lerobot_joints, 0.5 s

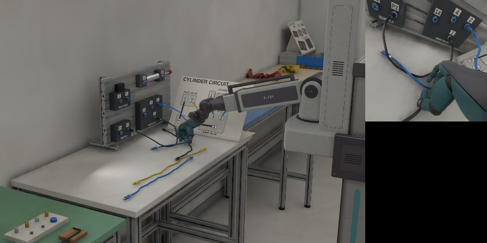R joints 3 74 48 1 -38 23, 675 -4 9, 5 24 -97, 93 -36 -5, 7, tips 17 29 104, 18 66 105, 6 36 87, -9 32 78, -18 32 70. Torso joints 697. Base. Camera -457 2199 809, 44 -86 -27, -89 -46 0
{"j1.pos": 3.0, "j2.pos": 74.3, "j3.pos": 47.6, "j4.pos": 1.0, "j5.pos": -37.7, "j6.pos": 22.6, "grip.pos": 7, "thumb_x.pos": 17.0, "thumb_y.pos": 29.5, "thumb_z.pos": 103.7, "index_x.pos": 18.0, "index_y.pos": 65.7, "index_z.pos": 104.6, "middle_x.pos": 6.1, "middle_y.pos": 36.4, "middle_z.pos": 86.9, "ring_x.pos": -8.6, "ring_y.pos": 31.6, "ring_z.pos": 77.9, "little_x.pos": -18.3, "little_y.pos": 31.9, "little_z.pos": 70.3, "t1.pos": 696.9, "forward.pos": 0.0, "left.pos": 0.0, "turn_left.pos": 0.0}

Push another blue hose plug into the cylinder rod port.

{"j1.pos": 3.0, "j2.pos": 73.0, "j3.pos": 53.1, "j4.pos": 0.8, "j5.pos": -36.3, "j6.pos": 23.0, "grip.pos": 7, "thumb_x.pos": 17.0, "thumb_y.pos": 29.4, "thumb_z.pos": 103.7, "index_x.pos": 17.9, "index_y.pos": 65.4, "index_z.pos": 104.6, "middle_x.pos": 6.0, "middle_y.pos": 36.5, "middle_z.pos": 87.0, "ring_x.pos": -8.7, "ring_y.pos": 31.6, "ring_z.pos": 77.7, "little_x.pos": -18.2, "little_y.pos": 32.8, "little_z.pos": 70.1, "t1.pos": 696.9, "forward.pos": -0.1, "left.pos": -0.2, "turn_left.pos": 0.0}
